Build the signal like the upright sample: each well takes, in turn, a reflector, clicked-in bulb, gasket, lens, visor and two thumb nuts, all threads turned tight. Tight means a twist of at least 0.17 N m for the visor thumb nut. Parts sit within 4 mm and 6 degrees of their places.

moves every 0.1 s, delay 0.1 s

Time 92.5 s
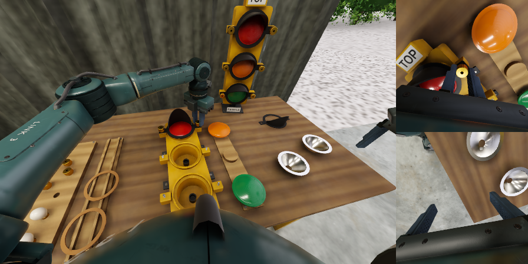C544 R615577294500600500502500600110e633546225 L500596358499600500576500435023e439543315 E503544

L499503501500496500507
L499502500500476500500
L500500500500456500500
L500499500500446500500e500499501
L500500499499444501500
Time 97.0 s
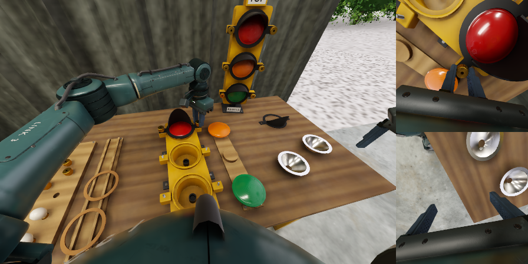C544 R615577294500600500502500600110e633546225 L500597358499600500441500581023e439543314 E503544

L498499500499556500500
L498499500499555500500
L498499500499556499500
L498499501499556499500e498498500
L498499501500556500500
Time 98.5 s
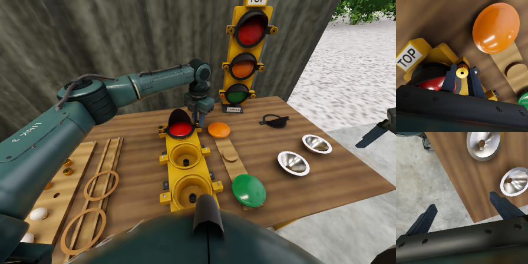C544 R615577294500600500502500600110e633546225 L500597358499600499576501435023e439544314 E503544

hold
L500499502500499499510
L500499502500495499507
Re501500500 L500499501500476499500e499497500
L500500499500455500500
L500500500500446501500
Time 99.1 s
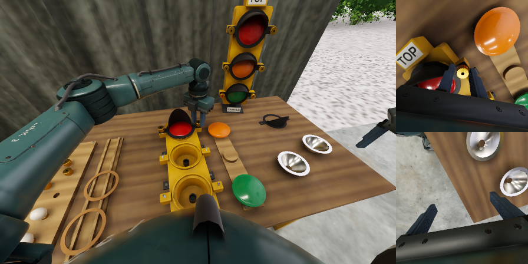C544 R615577294500600500502500600110e633546225 L500597358500600499585500447030e439543314 E503544

L500500499500444501500
L499501498500443501500e498499500
L499500499500443500500
L500500500500444500500
L499501498499444501500e500500501
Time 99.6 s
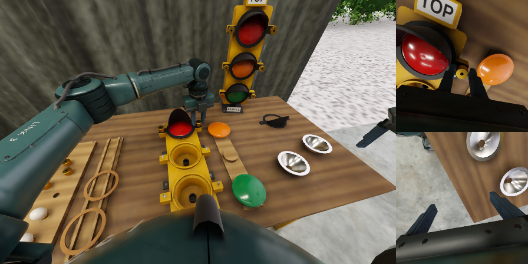C544 R615577294500600500502500600110e633545225 L500597358500600500589500545029e439543314 E503544

L499500499500444501500
L500499501500444500500
L501500500500444500500e500500501
L500500500500443501500
L500500500500444501500
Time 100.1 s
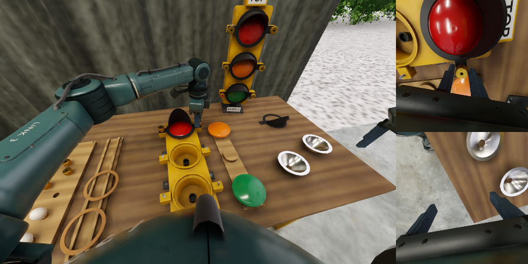C544 R615577294500600500502500600110e633545225 L500597358500600500506500600030e439543314 E503544

L500500500500444500500e500499501
L500500500500445500500
L500500500500444500500
L500501500500444500500e500500501
L500500500500444501500
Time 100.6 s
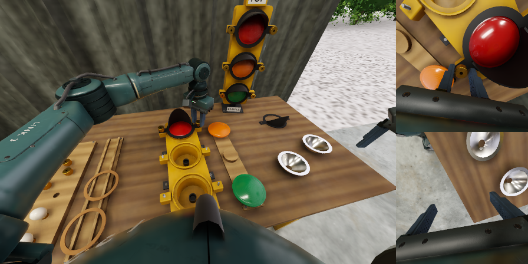C544 R615577294500600500502500600110e633545225 L500597358500600500417500555030e439543314 E503544

L500499500500444501500
Re500501500 L499500498499444500500e499499500
L499500499500444500500
L500500500500444501500
L500501497499444501500
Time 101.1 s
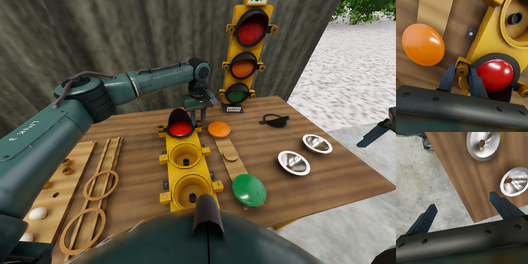C544 R615576293500600500502500600110e633545225 L500596359500600501410500455029e439542314 E503544

L500500498500447500500e498501500
L500500500500467500500
L500500501500488500500
hold
L500500500500500500470
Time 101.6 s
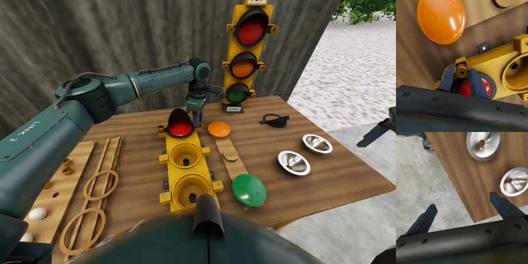C544 R615576294500600500502500600110e633545225 L500596358499600500461499408030e439543314 E503544

hold
hold
hold
L500500500500504500500
L500500500500523500500
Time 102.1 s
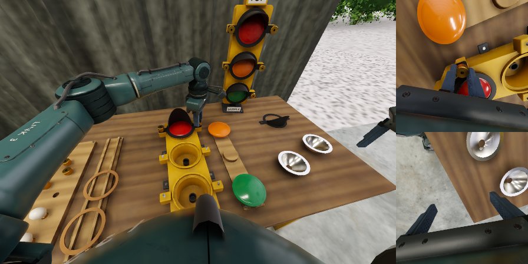C544 R615576294500600500502500600110e633545225 L500596358499600500462499408023e439543314 E503544

L500500500500544500500e500499501
L500500500500554499500
L500500500500556499500
Re500500501 L500500499500556499500e499498500
L500500499500556499500
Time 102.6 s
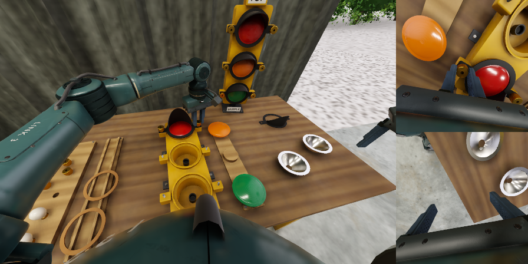C544 R615576294500600500502500600110e633545225 L500597358499600500409499459023e439543314 E503544

L499500499500556499500
L499500499499556499500
L499500499499557500500e500499501
L499500499500557500500
L498500499500555500500
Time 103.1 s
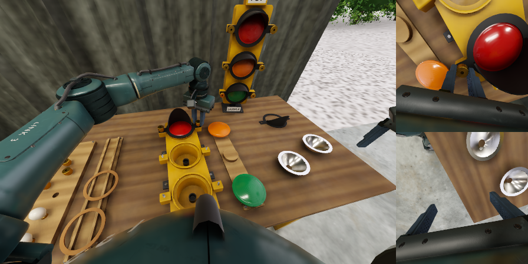C544 R615576294500600500502500600110e633545225 L500597358499600500419499559023e439543314 E503544

L498500500499556500500e498499500
L498500500499557500500
L498499500499556500500
L498499500499556499500e498499500
Re499502501 L498499501499556499500
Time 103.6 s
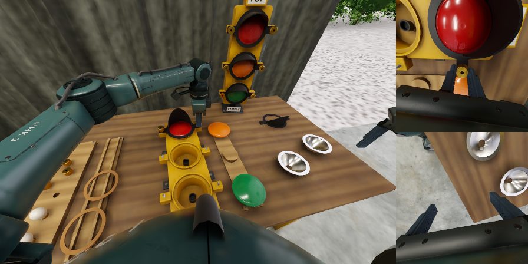C544 R615577294500600500502500600110e633545225 L500597358499600500510500600023e439543314 E503544

L498499501500555500500
L498499501500555500500e499499500
L498499501500556500500
L498499502500556500500
Re501500500 L498499502500556499500e499498500
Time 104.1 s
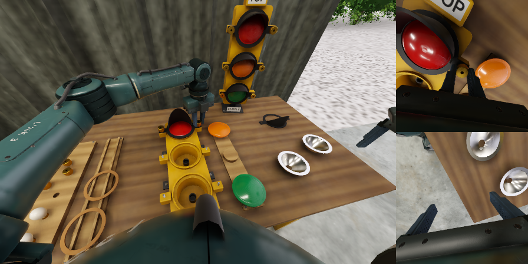C544 R615577294500600500502500600110e633546225 L500597358499600500591501541023e439543314 E503544

L499499502500556499500
L499499502500555499500
L499499502500552499500
L500499502500532499500
L500499502500512499500
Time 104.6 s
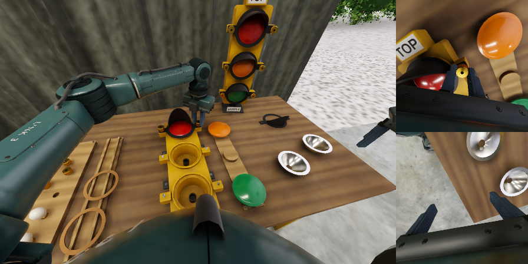C544 R615576294500600500502500600110e633545225 L500597358499600499583501444023e439543314 E503544

Le498497500
hold
hold
L500499502500499499510
L500499502500495499507
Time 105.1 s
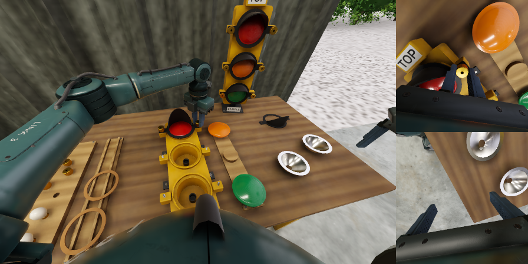C544 R615577294500600500502500600110e633545225 L500597358499600499576501435023e439543315 E503544

L500500501500476500500
L500500499500455500500
L500500499500445500500e498499500
Re499502501 L500500500500445500500
L499500499500444501500
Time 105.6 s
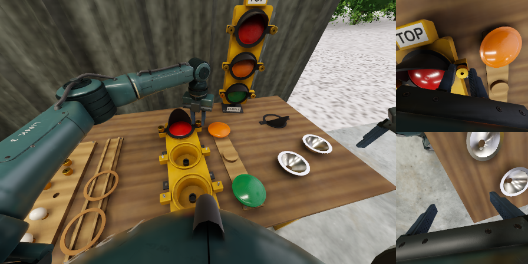C544 R615577294500600500502500600110e633545225 L500597358500600500599500484030e439543314 E503544

L499500499500444501500e500500501
L500500500500443501500
L499501499499444501500
Re500501500 L500500499500444500500e500498500
L500500500500444500500
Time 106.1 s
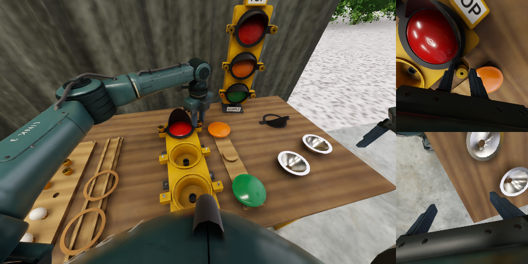C544 R615576294500600500502500600110e633546225 L500597358499600500563501578030e439543314 E503544

L500500500500443501500
L500500500500444501500
L500500500500444500500e500499501
L500500500500444500500
L500500500500444500500
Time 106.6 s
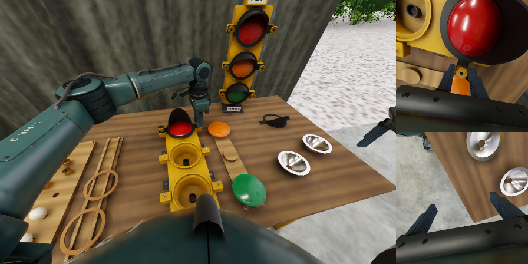C544 R615576294500600500502500600110e633546225 L500597358499600500464500593030e439543314 E503544

L500500500500444500500e500500501
L500500500500444501500
L500500500500444501500
L500500499500444500500e500499501
L499500499500444500500
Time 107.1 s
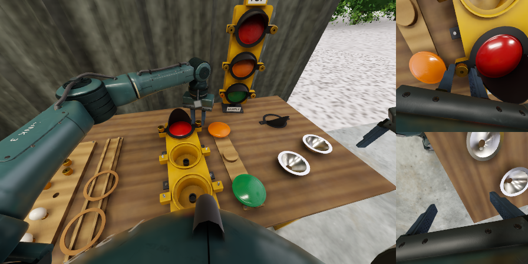C544 R615577293500600500502500600110e633546225 L500597358499600500401499516030e439543314 E503544

L499500500500443500500
L500501500499444500500e500500501
L500501498499444501500
L499500499500448501500
L500500499500467500500
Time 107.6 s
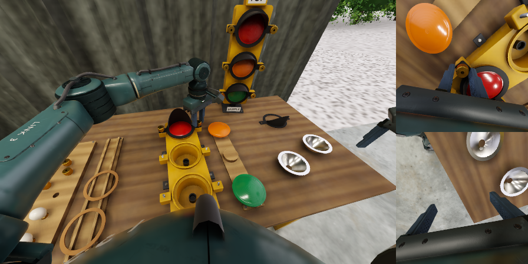C544 R615577294500600500502500600110e633546225 L500597358499600500437499423030e439543314 E503544

L500500500
L500500500500498500500
L500500500500500500470
hold
hold
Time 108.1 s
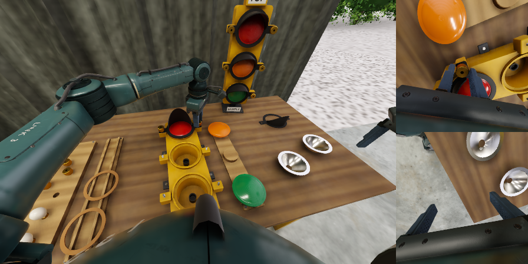C544 R615576294500600500502500600110e633546225 L500597358499600500462500407026e439543314 E503544

hold
L500500500500504500500
L500500500500523500500
L500500500500543500500e500497501
L500500500500552499500
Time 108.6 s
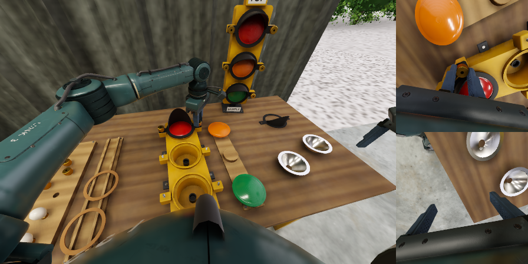C544 R615576294500600500502500600110e633546225 L500597358499600500449500414023e439543314 E503544

L500500500500553499500
L500500499500554499500
L500500499500555500500e499498500
L500500499500555500500
L499500499500554499500
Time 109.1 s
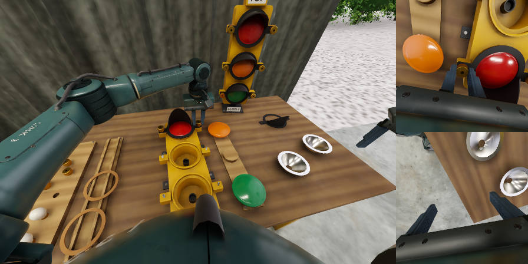C544 R615577294500600500502500600110e633546225 L500597358499600500400499496023e439543314 E503544

L499500499499554499500
L499499499499554500500e499498500
L498499499499554500500
L498499499499555500500
L498499500500554500500e498499500
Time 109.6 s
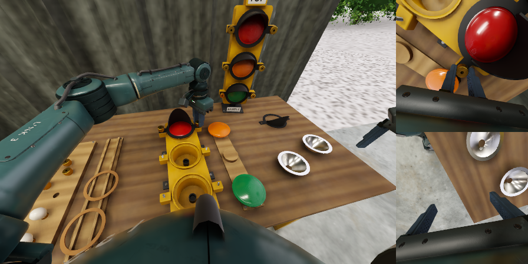C544 R615577294500600500502500600110e633546225 L500597358499600500444500583023e439543314 E503544

L498499500499554500500
L498499500499554500500
L498499500500555500500e498499500
L498499501500555499500
L498499501499554499500
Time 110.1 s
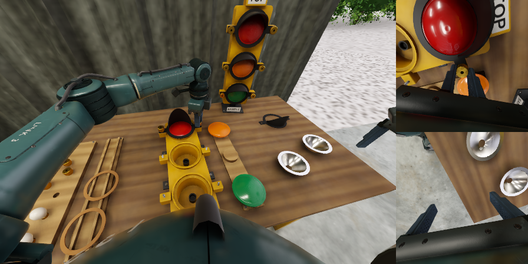C544 R615577294500600500502500600110e633546225 L500597358499600500540500591023e439543314 E503544

L498499501500554500500e499498500
L498499502501555500500
L499499501500556500500
L499499500500553500500e500499501
L499499499500533500500
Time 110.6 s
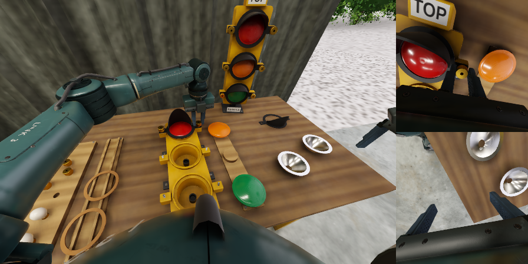C544 R615577294500600500502500600110e633546225 L500597358500600500599500515024e439543314 E503544

hold
hold
hold
L499500500500502500510
L499500500500502500507
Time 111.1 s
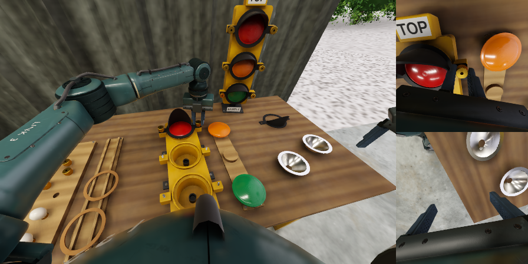C544 R615577294500600500502500600110e633546225 L500597358500600500599500487023e439543314 E503544

hold
hold
R501502505 L499494500
R502506513 L499483500
R504511523 L490474495500496500500
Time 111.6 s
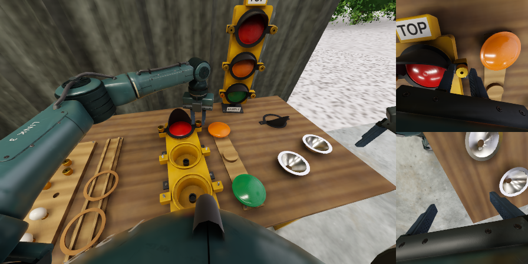C544 R615577295500600500502500600110e633545225 L500595358500600500599500485030e439543314 E503544

R506517534 L475475487500489500500
R506521543 L462479483500483500500e456487493
R506522546 L457485480499481501500
R508523545 L456489479499481501500
R508525545 L456491478499481500500
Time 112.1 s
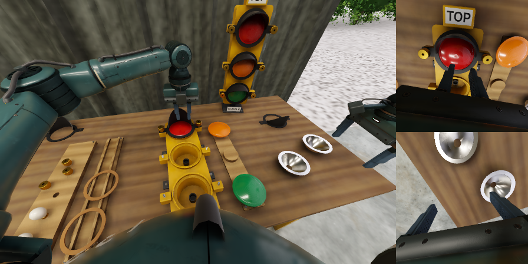C544 R619587315500600499502501600110e632535240 L484584351499600500600501510030e422536312 E503544

R507526545 L455492478499481500500
R506526543 L455493479500481500500
R506525536 L456493479500481500500
R504521525 L456494479499481500500e462497473
R502514514 L456495479499481500500
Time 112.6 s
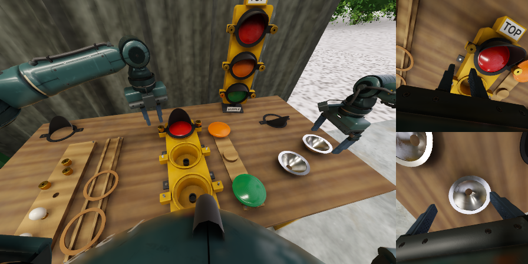C544 R623600337500600499502501600110e625531262 L459579339500600501590500544030e398536301 E503544

L456495479499481501500
L456495478499481501500
L456495479500481500500
L456496479500481500500
L456496479500481500500
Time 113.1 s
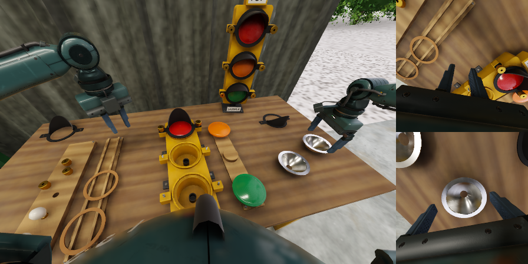C544 R623603339500600500502500600110e623532266 L435576328500600501568500573030e380536283 E503544

L457497479499482500500
L456497479499482500500
L456498480500481501500
L457499480500481501500
L457500480500482500500
